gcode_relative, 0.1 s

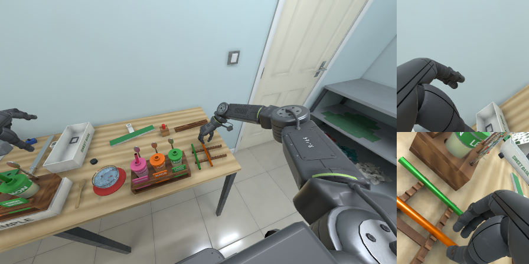R 589 -242 61, 3 0 -100, 7 100 0, 18, tips 13 24 105, 20 54 105, 5 55 105, -9 34 56, -18 33 50. L 544 320 347, 52 0 -85, -85 0 -52, 81, tips 13 8 104, 20 -87 105, 5 -87 106, -9 -34 55, -18 -33 50. Base. Head -20 43. Camera 132 -28 600, 68 -25 -68, -35 -94 0

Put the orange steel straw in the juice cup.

T1 G91 G1 X1.1 Y1.2 Z-7.0
